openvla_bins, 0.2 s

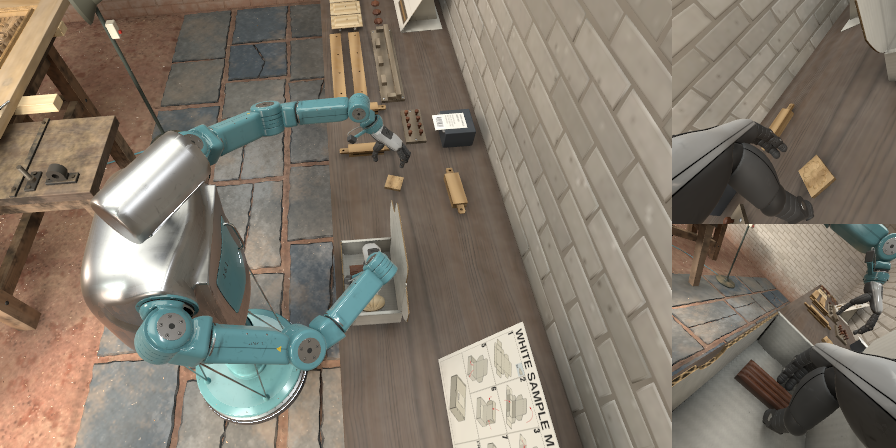R 105 135 1341, 6 54 84, -5 -83 55, 40, tips 15 20 124, 21 74 126, 4 75 125. L 176 -210 1451, 6 54 84, -95 -22 21, 74, tips 15 -2 125, 21 -91 126, 4 -91 125. Base. Camera 2058, -6 -55 -83

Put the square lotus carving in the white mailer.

128 128 128 128 128 128 106 128 128 128 128 128 128 128 128 128 129 131 131 128 128 128 197 128 128 128 128 128 128 128 128 128 128 128 128
